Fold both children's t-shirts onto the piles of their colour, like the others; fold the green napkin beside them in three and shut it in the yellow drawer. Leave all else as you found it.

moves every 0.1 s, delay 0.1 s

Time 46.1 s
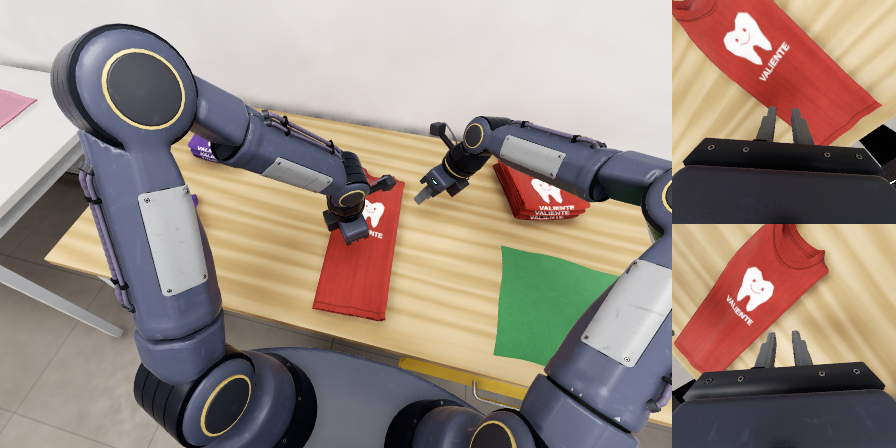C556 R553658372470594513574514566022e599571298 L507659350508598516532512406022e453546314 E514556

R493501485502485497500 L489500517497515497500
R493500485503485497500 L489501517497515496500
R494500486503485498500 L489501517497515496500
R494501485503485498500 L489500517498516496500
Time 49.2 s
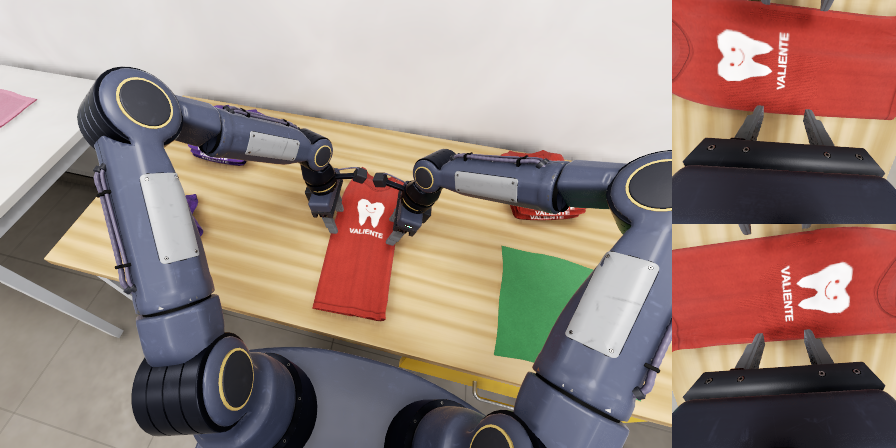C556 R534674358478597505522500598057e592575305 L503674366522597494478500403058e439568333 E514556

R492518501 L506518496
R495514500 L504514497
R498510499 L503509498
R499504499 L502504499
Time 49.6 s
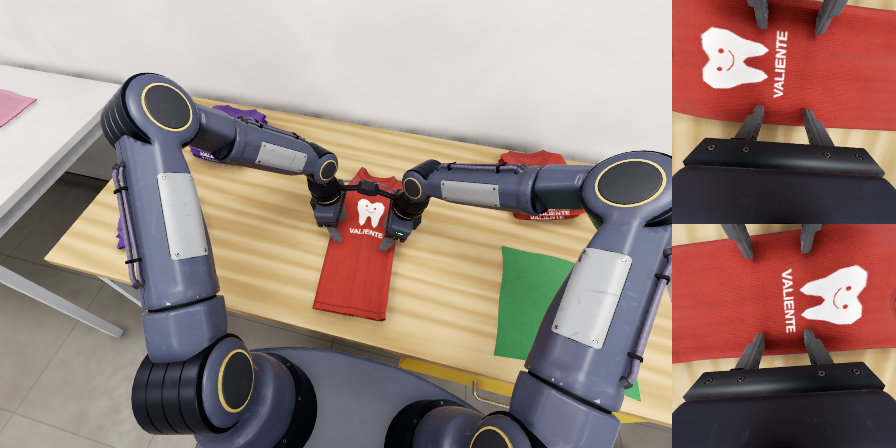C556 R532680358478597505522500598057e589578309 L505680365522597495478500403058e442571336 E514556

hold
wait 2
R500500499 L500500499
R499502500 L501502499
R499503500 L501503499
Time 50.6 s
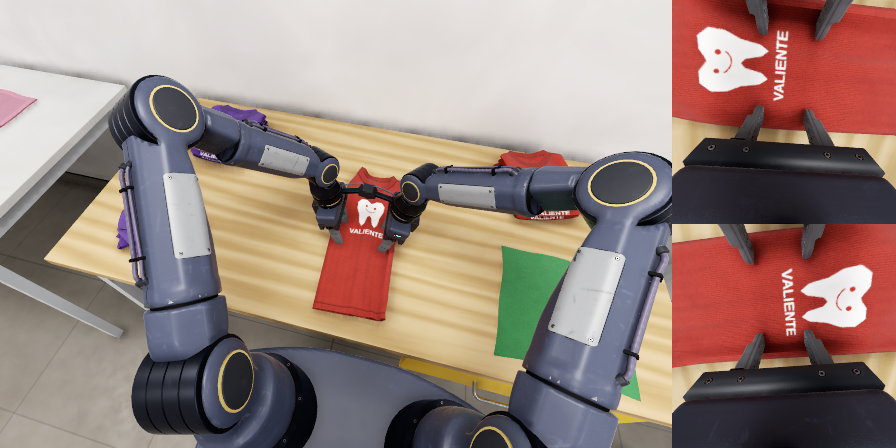C556 R531682359478597505522500598057e589580310 L505682365522597495478500403058e443572337 E514556

R499502499 L501503499
R499502499 L500502499
R499503500 L501502499
L501502498
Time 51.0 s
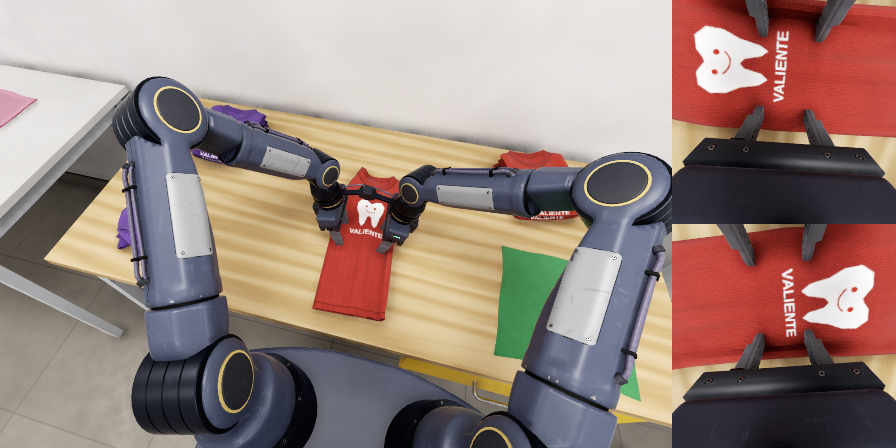C556 R531683359478597505522500598057e588580310 L505683365522597495478500403058e443573337 E514556

hold
L500502499
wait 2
R500502499500500500490 L500502499500500500490
R500502499500500500490 L500502499501500500490
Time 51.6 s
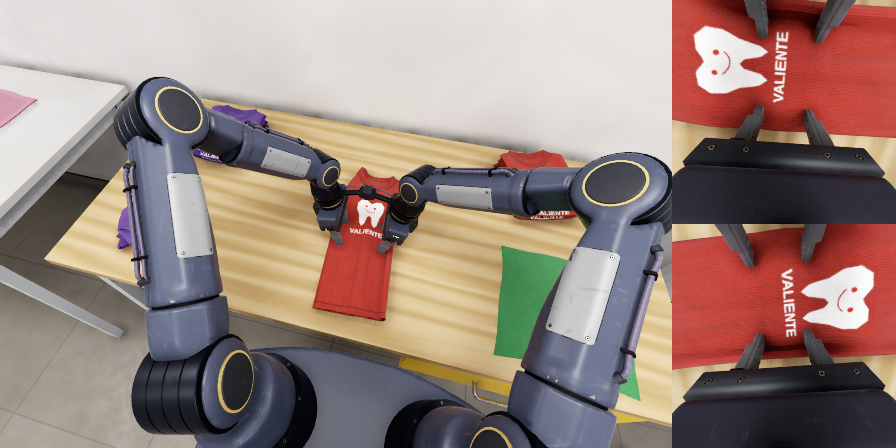C556 R531683359478598505522500598057e588580311 L506683365522597495478500403058e444573338 E514556

R499502499500500501490 L500502499501500500490
R499503499500500501490
R500503499500500500490 L500503499500500500490
R500502499500500500490 L500502499500500500490
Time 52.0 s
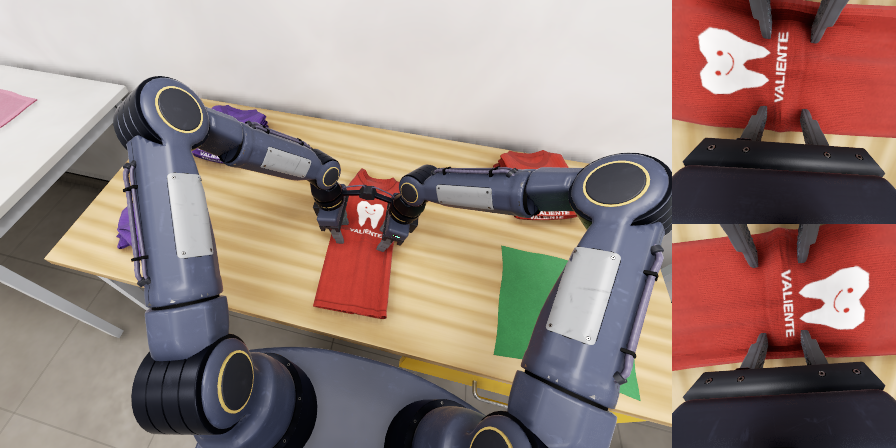C556 R531683359478597505522500598047e588581311 L506683365522597495478500403048e444573338 E514556

R500502499500500500490 L500502499500500500490
R500503499500500500490 L500502499500500500490
R500503498500500500490 L500502499500500500490
R500502498500500500490 L500502499500500500490
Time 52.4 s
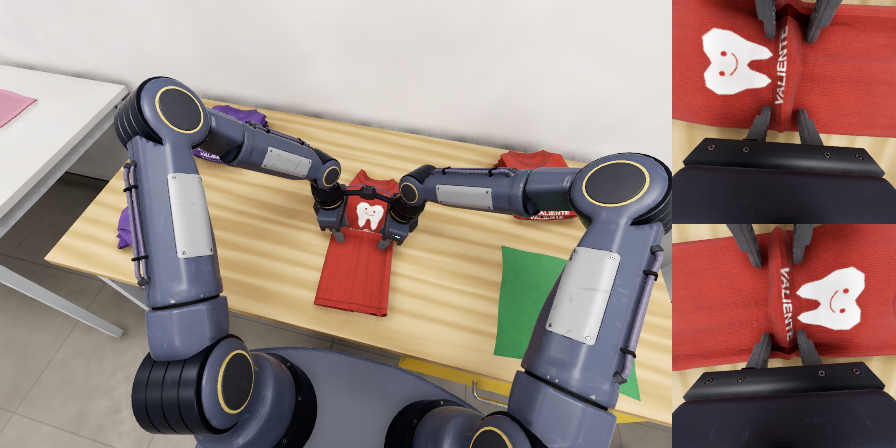C556 R531683359478597505522500598030e588581311 L506683365522597495478500403038e444573338 E514556

R500503499500500500490 L500502499500500500490
R500503499500500500490
R501502499500500500490 L500503499501500500490
R501503499500500500490 L500502499501500500490
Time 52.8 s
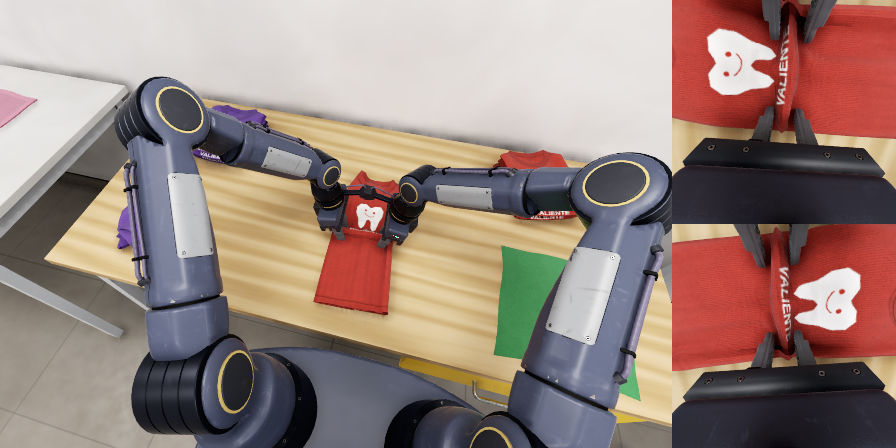C556 R531683359478597505522500598019e588580310 L506683365522597495478500403029e444573338 E514556

R500503499500500500491 L499502499500500500490
R500503498500500500491
R500503498500500500491 L500502499500500500490
R501503498500500500493 L500503499500500500490
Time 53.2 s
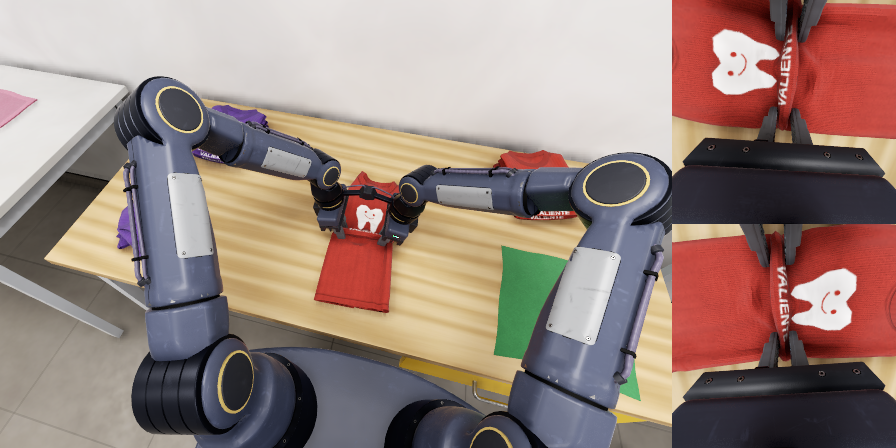C556 R531683359478597506522499598011e588580310 L506683365522597495478500402019e444573338 E514556

R501503499499500500495 L500502499500500500490
hold
R500503498 L500502499500500500494
L499502499500500500495
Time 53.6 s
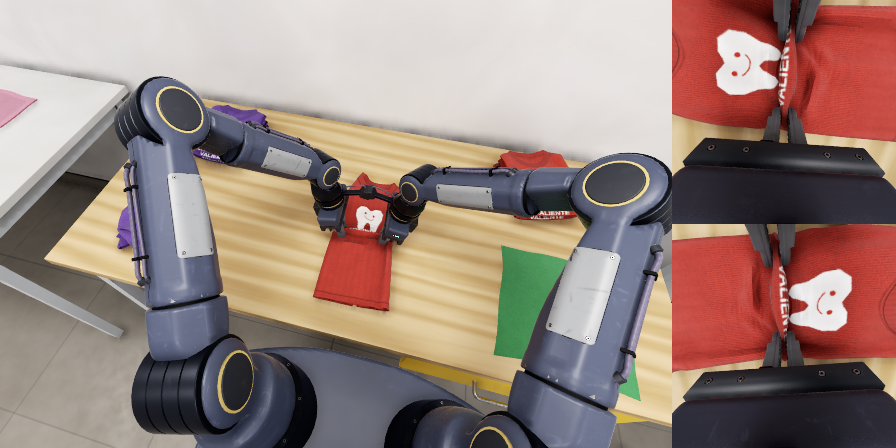C556 R531683359478597505522500598007e589581310 L506683365522597495478500402007e444573338 E514556

hold
hold
L500503499
hold
L499502498
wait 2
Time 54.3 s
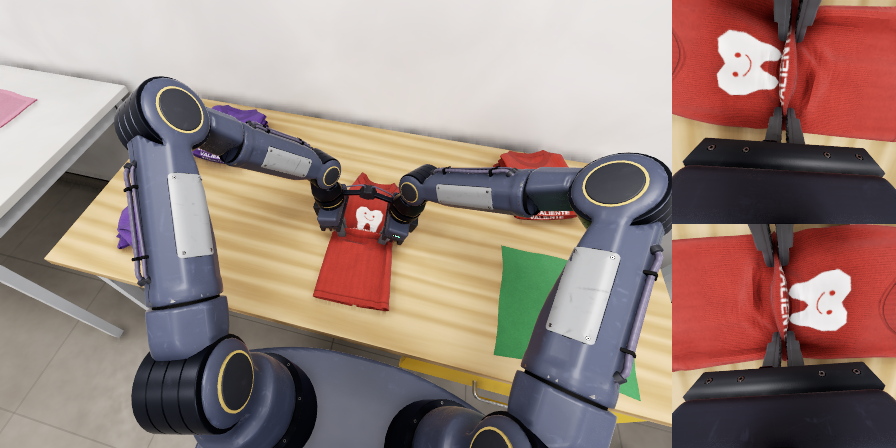C556 R531683359478597505522500598007e588581310 L506683365522597495478500402006e444573338 E514556

hold
L500503499
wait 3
R500502498 L499502499
R500496498 L499496498
R500489498 L499488498
R500478498 L500478499
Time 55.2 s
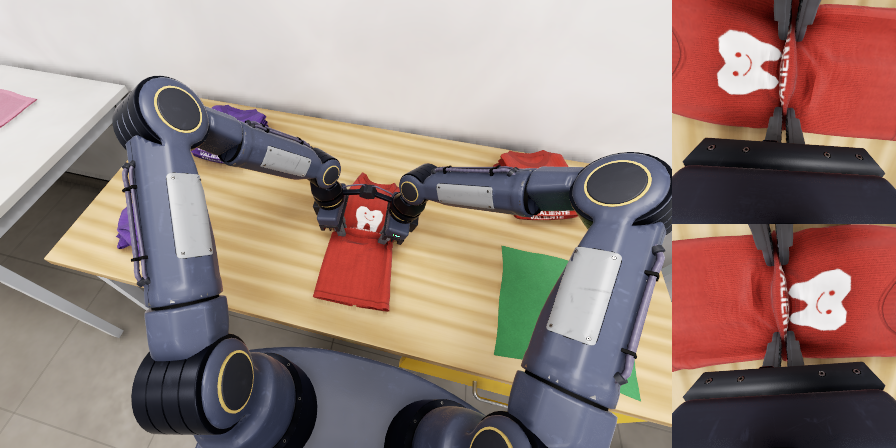C556 R531681359478597505522500598007e589579309 L506681364522597495478500402006e443571336 E514556

R500470498 L500470499
R500468499 L500468499
R500468499 L500467499
R500468500 L500468499
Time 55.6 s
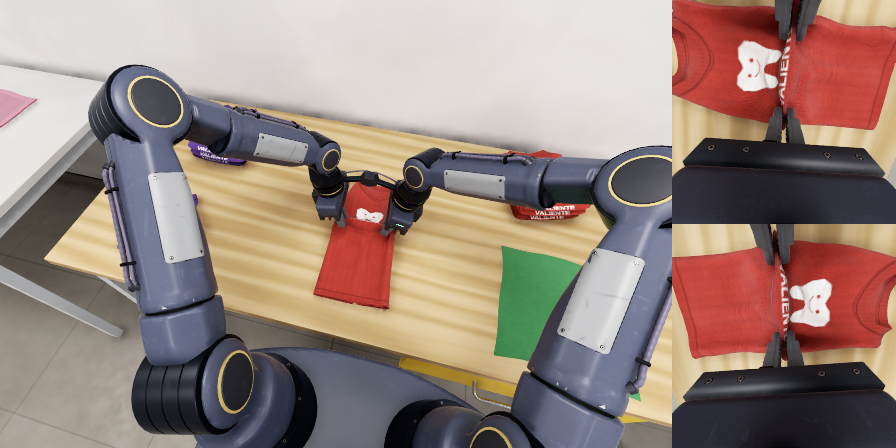C556 R531668359478597505522500598007e589572305 L506668365522597495478500402006e441564331 E514556

R500468500501500500500 L501468500501500500500
R501467501503500499500 L502468502503500499500
R503467503505500499500 L503468503505500499500
R504468504507500498500 L503468503507500499500
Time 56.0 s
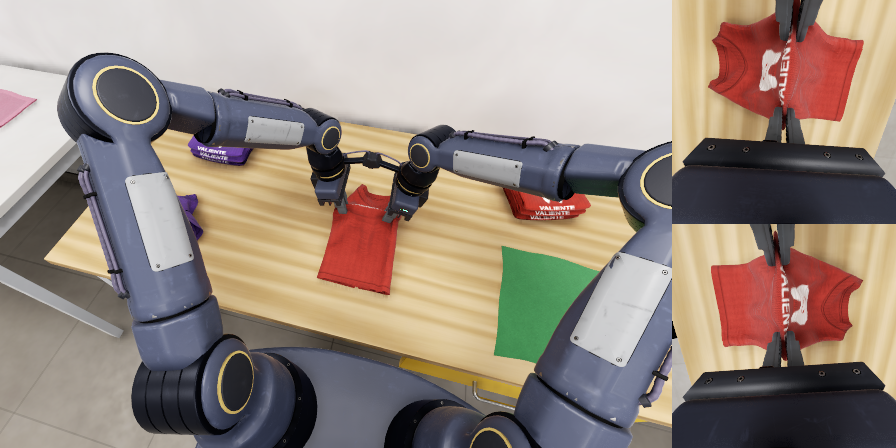C556 R531655360479597509522496597007e590565300 L506655365523597499478504403006e439558325 E514556

R504469505508500498500 L505468504508500498500
R504468505508500498500 L505468505508500498500
R504468505507500499500e503488486 L504469506507500498500
R504468505508500499500e503489486 L504468506507500498500
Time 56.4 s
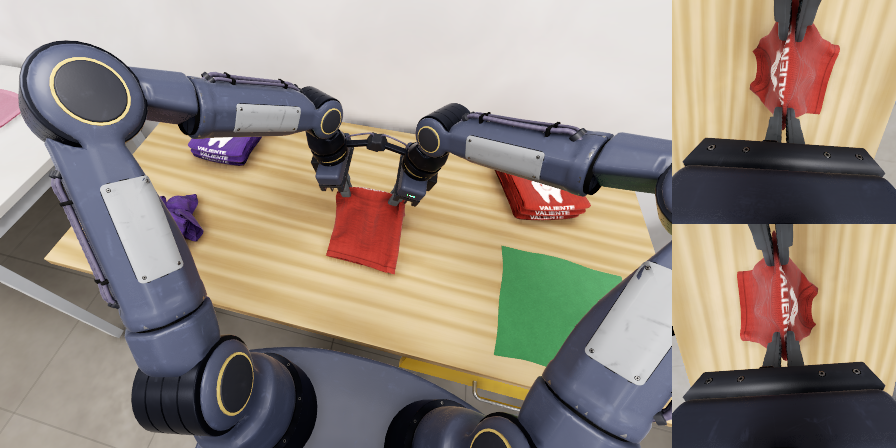C556 R533641362481596519522485596007e590558293 L508642368526596509478515404006e438551318 E514556

R505469506508500498500 L505469506508500498500
R506471507509499498500 L506470507510500498500
R508474510511499498500 L507473509511499498500
R510478513513499497500 L510478512513499498500
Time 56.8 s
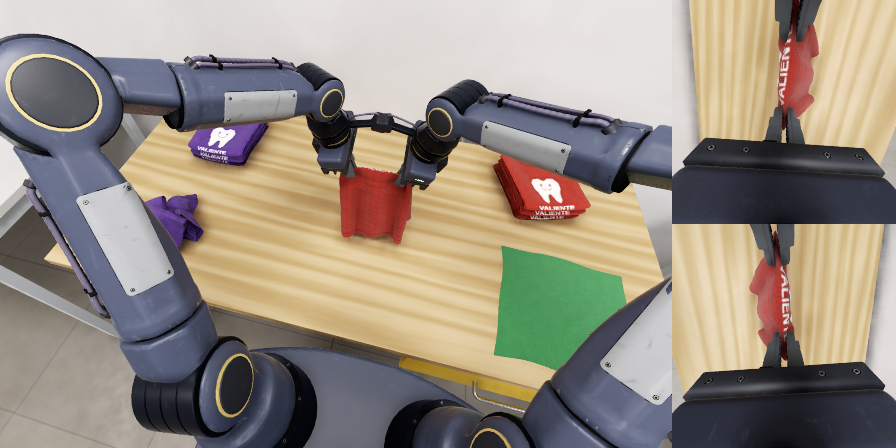C556 R536628366484593534520469593007e590553286 L511628372528593524480531407006e438547312 E514556

R512480516515499497500 L512481514515498497500
R513483517516499497500 L512483516516498497500
R514484517516499497500 L512483516516498497500
R513483517516498497500 L513483516516499497500
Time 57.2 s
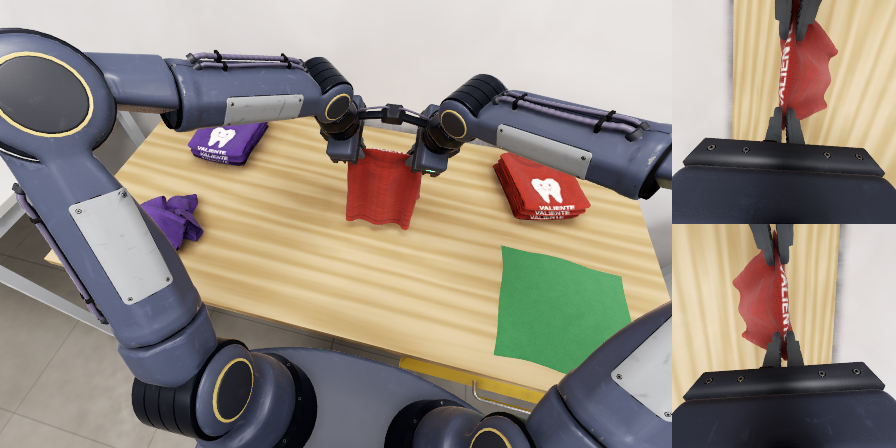C556 R541622373487585551517451585007e590549281 L516622378531585543483549415006e440543308 E514556

R513483517516498497500 L513483516516499497500
R512484515514499497500 L512484514514499497500
R510486513512499498500 L510486512513499497500
R507489509510499498500 L507489509510499498500
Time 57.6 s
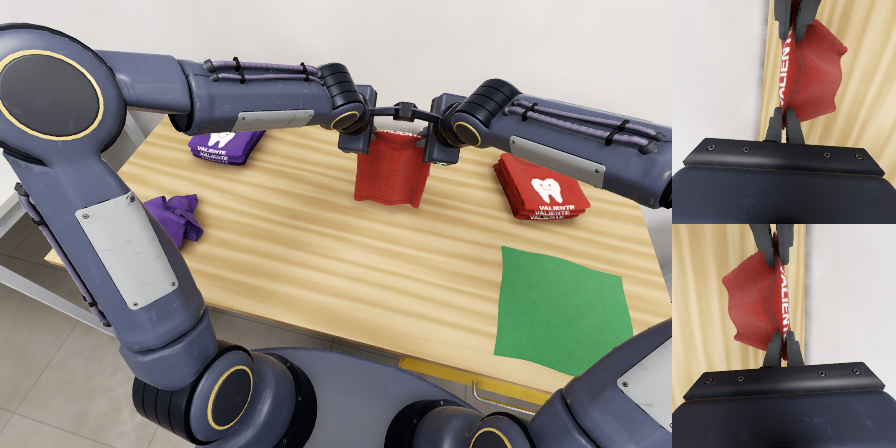C556 R546615381489572568513433573007e590547277 L521615385534572561487568428006e444541305 E514556

R505493506507499498500 L505492505507499498500
R502496502504500499500 L502495502
R501498500 L500498500
hold
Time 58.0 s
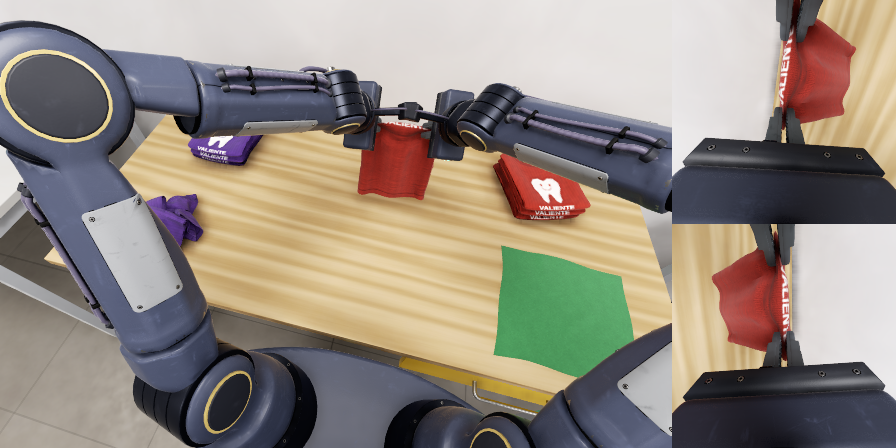C556 R547614382490569572512429570007e590546276 L522614387534569564488571430006e446541305 E514556

hold
hold
hold
hold
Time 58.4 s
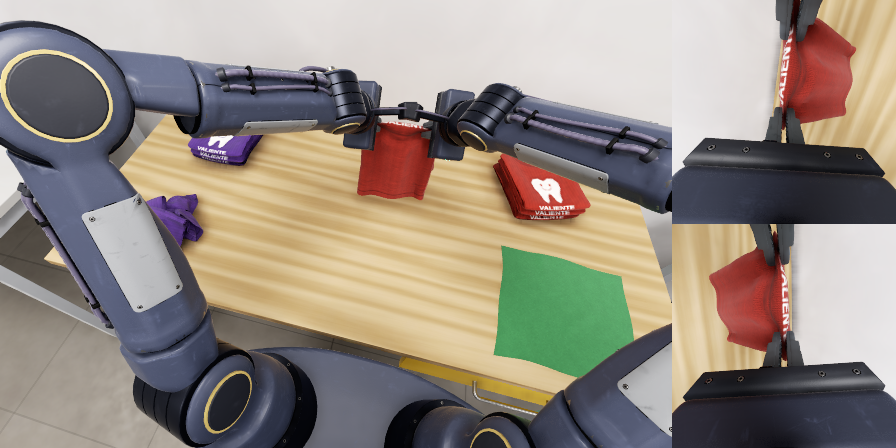C556 R547614382490569572512429570007e590546276 L522614387534569564488571430006e446541305 E514556

hold
hold
hold
hold
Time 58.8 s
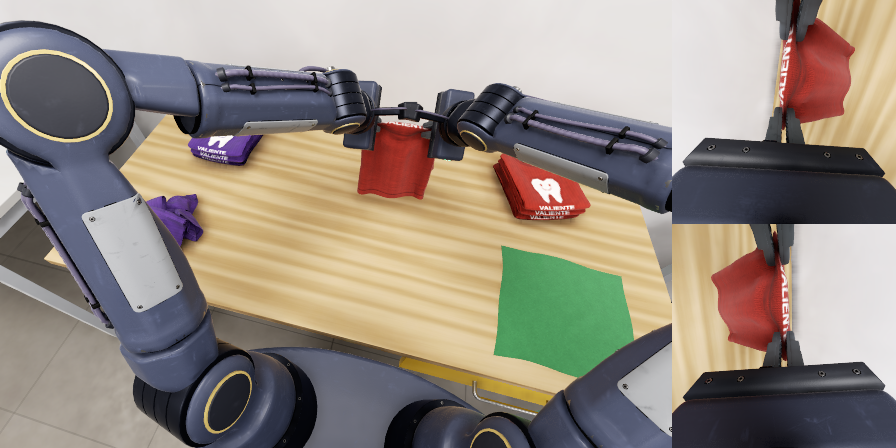C556 R547614382490569572512429570007e590546276 L522614387534569564488571430006e446541305 E514556

hold
hold
hold
hold
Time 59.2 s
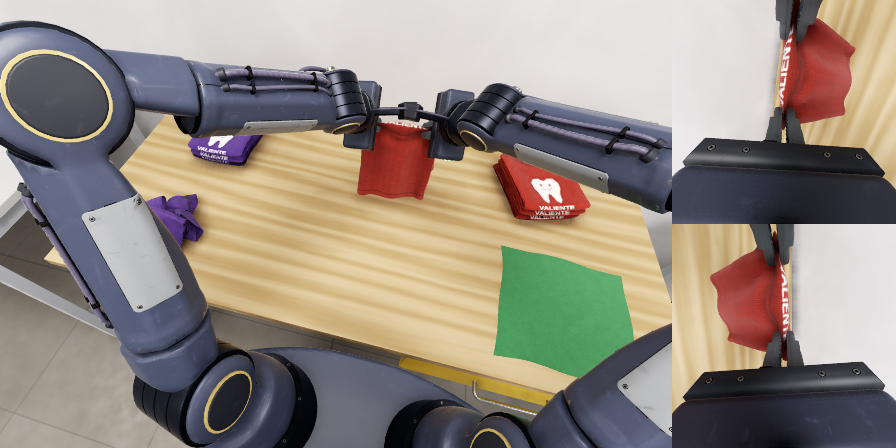C556 R547614382490569572512429570007e590546276 L522614387534569564488571430006e446541305 E514556

hold
B500495501
B499485502
B499473503
B498463504
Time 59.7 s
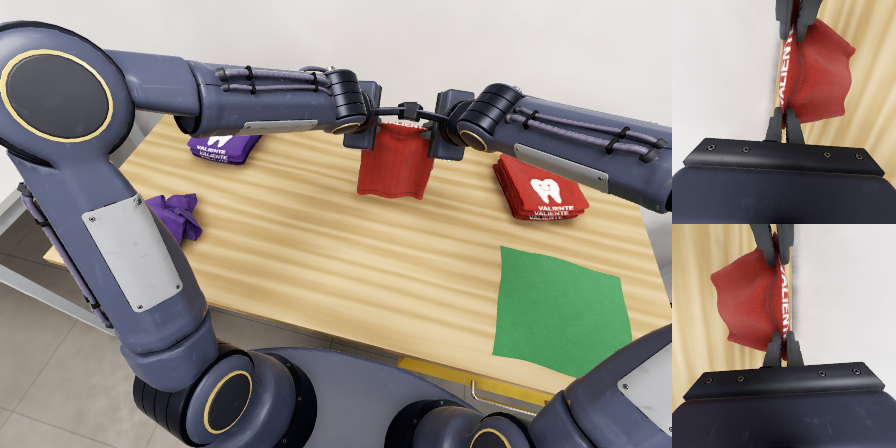C556 R548614382490569572512429570007e592546275 L522614387535569564489571430006e449541304 E514556

B498453505
B497446506
B497439506
B497436507
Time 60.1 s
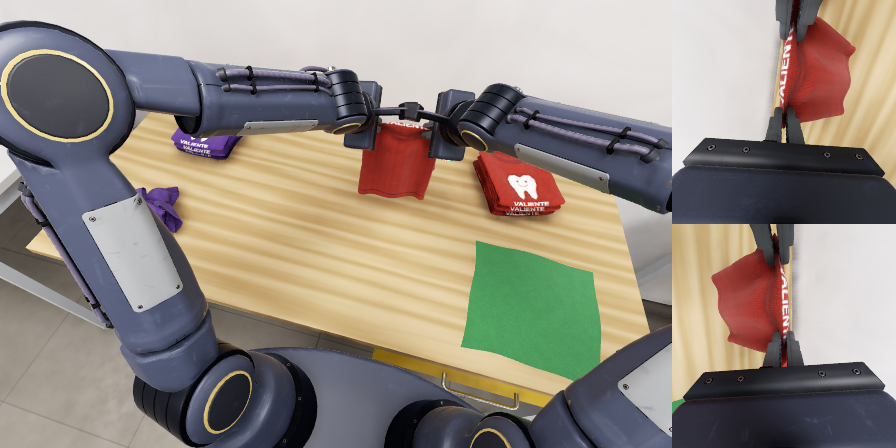C556 R548614382490569572512429570007e590546275 L522614387534569564488571430006e446541305 E514556

B497433507
B497432507
B497434507
B497438507
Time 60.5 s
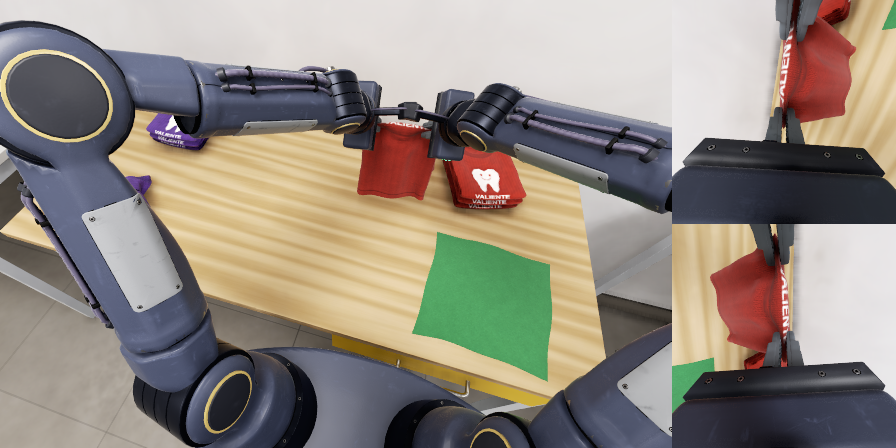C556 R547614382490569572512429570007e589546276 L522614387534569564488571430006e446541305 E514556

B498445506
B498451505
B498462504
B498471503
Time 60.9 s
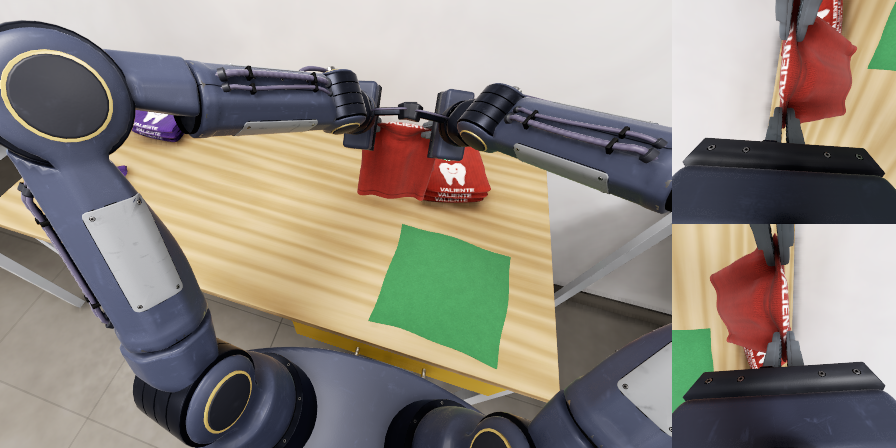C556 R547614382489569572512429570007e590546275 L522614387534569564488571430006e447541304 E514556

B499481502
hold
hold
hold
